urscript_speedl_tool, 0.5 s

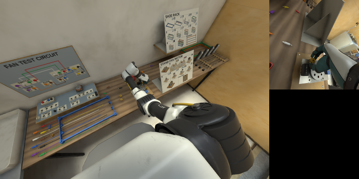R 82 660 543, 0 100 0, 99 0 12, 21, tips 15 29 124, 24 64 126, 6 64 126, -10 40 66, -22 39 59. Base. Head -29 55. Camera 1553, 0 82 57, 100 0 0

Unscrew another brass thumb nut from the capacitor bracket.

speedl(in_tool([-0.001, 0.001, 0.001, 0.00, 0.00, -1.72]), a=5)
rq_move(252)
set_thumb([0.001, 0.006, -0.002])
set_index([-0.001, -0.001, -0.001])
set_middle([0.000, 0.000, 0.000])
set_ring([0.000, 0.000, 0.000])
set_little([0.000, 0.000, 0.000])
set_base([0.000, 0.000, 0.000])
set_head([0.00, 0.00])
